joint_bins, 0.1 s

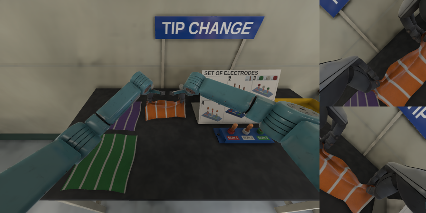R joints 82 24 -78 78 39 -68 60, 660 -123 114, 9 0 -100, 100 -3 9, 0, tips 15 38 123, 21 51 125, 4 50 123. L joints 65 4 -45 69 14 -76 40, 667 53 114, 10 0 -100, -100 3 -10, 0, tips 16 -37 124, 22 -49 125, 4 -51 124. Torso joints 296. Base. Head 0 43. Camera 156 0 536, 73 0 -68, 0 -100 0

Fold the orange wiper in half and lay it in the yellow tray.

129 131 129 137 127 122 132 1 128 128 128 128 128 128 128 128 128 126 132 129 142 127 121 130 0 128 128 128 128 128 128 128 128 128 128 128 128 128 128 128
